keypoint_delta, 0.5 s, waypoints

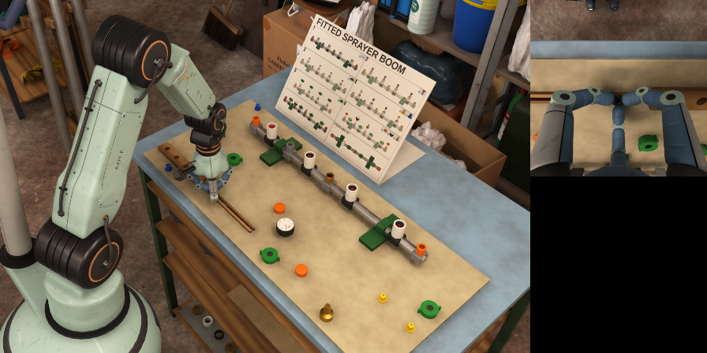R -132 1083 1018, 0 100 0, -18 0 98, 13, tips 0 -15 132, 12 7 132, -12 7 132. Base. Camera 1104, 0 71 70, 100 0 0

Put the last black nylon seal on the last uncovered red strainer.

R599421618498500513503500487t500502498i497498498m503498497
